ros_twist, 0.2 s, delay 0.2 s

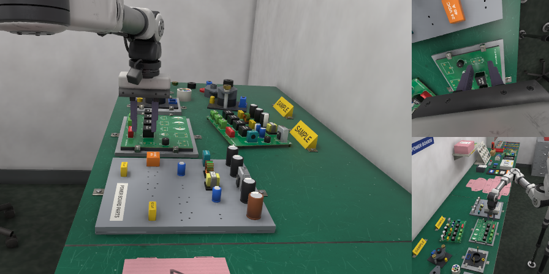R 603 56 48, 0 0 -100, -100 0 0, 33. Base. Camera 620 -818 342, 14 93 -34, 99 -12 7

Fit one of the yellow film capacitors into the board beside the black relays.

twist: {linear: {x: -0.051, y: -0.246, z: -0.008}, angular: {x: 0.00, y: 0.00, z: 0.00}}
gripper: {position: 0.021}
cmd_vel: {linear: {x: 0.000, y: 0.000}, angular: {z: 0.00}}
